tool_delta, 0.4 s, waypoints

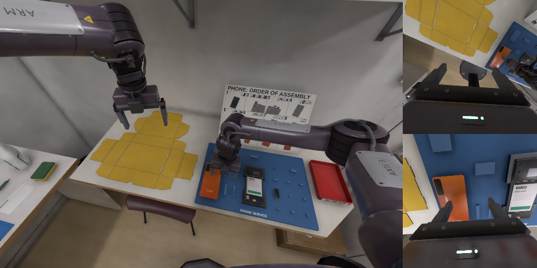R 95 652 355, 0 100 0, 98 0 -21, 85. L -176 365 380, 0 100 0, 99 0 13, 110. Base. Camera 703, 0 74 67, 100 0 0

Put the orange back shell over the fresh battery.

R479454511500500501500 L499499500500500500500 B500500500
